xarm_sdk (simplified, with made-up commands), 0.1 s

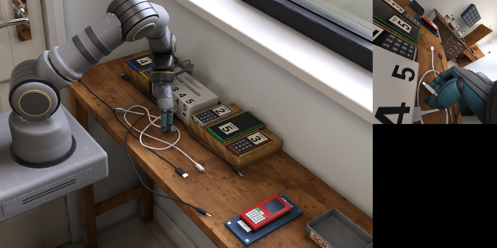R 406 -3 818, 0 0 -100, -55 -83 0, 23, tips 13 21 104, 17 57 105, 3 57 105. Base. Camera -267 -941 1689, 50 63 -60, 81 -59 5
arm.set_servo_cartesian([406.4, -2.7, 817.7, -180.0, -0.1, -33.4])
arm.set_gripper_position(239)
arm.move_thumb(12.8, 21.3, 103.9)
arm.move_index(17.5, 56.5, 105.1)
arm.move_middle(3.1, 56.6, 104.8)
base.move(0.0, 0.0, 0.0)

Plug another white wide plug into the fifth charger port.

arm.set_servo_cartesian([404.8, -4.9, 823.9, -180.0, -0.1, -33.5])
arm.set_gripper_position(235)
arm.move_thumb(12.9, 21.1, 103.9)
arm.move_index(17.5, 56.4, 105.1)
base.move(0.1, 0.0, 0.0)
